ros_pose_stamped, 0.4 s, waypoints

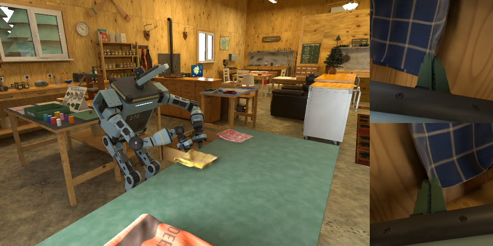R 564 57 683, 42 7 -91, 91 -1 42, 2. L 566 195 681, 39 -35 -85, -91 0 -41, 2. Base. Camera 1418 -1097 1374, -59 76 -29, 79 61 -2
right_pose: {position: {x: 0.5638, y: 0.0569, z: 0.6833}, orientation: {x: 0.688, y: 0.693, z: 0.176, w: 0.126}}
right_gripper: {position: 0.0024}
left_pose: {position: {x: 0.5661, y: 0.1954, z: 0.6809}, orientation: {x: -0.653, y: 0.707, z: -0.270, w: 0.024}}
left_gripper: {position: 0.0024}
base: {forward: 0.0000, left: 0.0000, turn_left: 0.000}

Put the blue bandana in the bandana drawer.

right_pose: {position: {x: 0.5875, y: 0.0565, z: 0.6825}, orientation: {x: 0.688, y: 0.692, z: 0.181, w: 0.126}}
right_gripper: {position: 0.0003}
left_pose: {position: {x: 0.5893, y: 0.1948, z: 0.6805}, orientation: {x: -0.653, y: 0.705, z: -0.273, w: 0.029}}
left_gripper: {position: 0.0000}
base: {forward: 0.0001, left: 0.0001, turn_left: 0.000}
